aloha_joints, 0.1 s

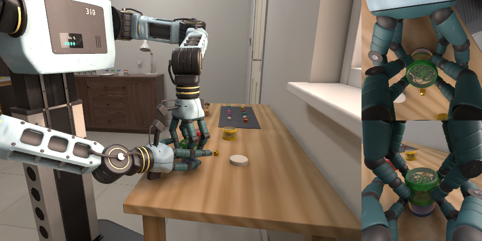R joints 43 40 -88 87 9 22 128, 460 18 818, 31 93 -19, 95 -31 0, 112, tips 19 -66 131, 19 66 131, -19 30 137, -19 -30 137. L joints 82 17 -103 86 -97 75 -134, 461 20 837, 0 0 -100, -91 42 0, 27, tips 20 21 130, 19 -22 131, -19 -23 131, -19 24 131. Torso joints 695. Base. Camera 736 -501 1077, -48 84 -27, 87 49 -2
[1.436, 0.292, -1.792, 1.503, -1.692, 1.302, -2.337, 0.24, 0.020, 0.021, 0.130, 0.019, -0.022, 0.131, -0.019, -0.023, 0.131, -0.019, 0.024, 0.131, 0.754, 0.700, -1.531, 1.524, 0.153, 0.392, 2.241, 1.00, 0.019, -0.066, 0.131, 0.019, 0.066, 0.131, -0.019, 0.030, 0.137, -0.019, -0.030, 0.137, 0.695, 0.000, 0.000, 0.000]

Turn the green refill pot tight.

[1.431, 0.292, -1.797, 1.496, -1.694, 1.295, -2.375, 0.11, 0.018, 0.001, 0.122, 0.019, 0.011, 0.115, -0.019, 0.011, 0.114, -0.019, -0.012, 0.114, 0.761, 0.701, -1.538, 1.523, 0.151, 0.397, 2.247, 1.00, 0.019, -0.066, 0.131, 0.019, 0.066, 0.131, -0.019, 0.017, 0.135, -0.019, -0.015, 0.135, 0.694, 0.000, 0.000, 0.000]
